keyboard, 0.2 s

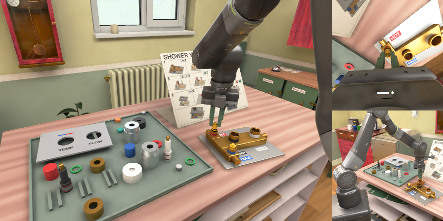R 178 340 595, 0 100 0, 98 0 -21, 16. Base. Camera 418, 1 45 89, 100 -3 0

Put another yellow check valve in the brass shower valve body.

> f9 x16
